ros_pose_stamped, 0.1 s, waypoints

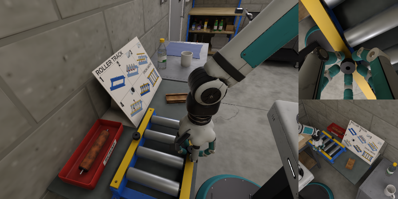R 409 121 79, 0 0 -100, 15 -99 0, 34, tips 0 -25 147, 24 -8 147, 15 20 146, -14 20 146, -24 -8 146. Base. Camera 425 426 527, 29 -72 -63, -94 -34 -5
pose: {position: {x: 0.4089, y: 0.1206, z: 0.0789}, orientation: {x: 0.997, y: 0.075, z: -0.002, w: 0.000}}
gripper: {position: 0.0338}
thumb: {thumb_x: 0.0000, thumb_y: -0.0248, thumb_z: 0.1465}
index: {index_x: 0.0241, index_y: -0.0079, index_z: 0.1468}
middle: {middle_x: 0.0152, middle_y: 0.0200, middle_z: 0.1461}
ring: {ring_x: -0.0143, ring_y: 0.0202, ring_z: 0.1460}
little: {little_x: -0.0236, little_y: -0.0078, little_z: 0.1462}
base: {forward: 0.0000, left: 0.0000, turn_left: 0.000}

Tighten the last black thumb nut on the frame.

pose: {position: {x: 0.4084, y: 0.1203, z: 0.0790}, orientation: {x: 0.920, y: 0.392, z: 0.001, w: 0.000}}
gripper: {position: 0.0344}
thumb: {thumb_x: 0.0000, thumb_y: -0.0249, thumb_z: 0.1465}
index: {index_x: 0.0243, index_y: -0.0081, index_z: 0.1468}
middle: {middle_x: 0.0152, middle_y: 0.0201, middle_z: 0.1471}
ring: {ring_x: -0.0152, ring_y: 0.0203, ring_z: 0.1470}
little: {little_x: -0.0236, little_y: -0.0080, little_z: 0.1461}
base: {forward: -0.0002, left: -0.0002, turn_left: 0.000}
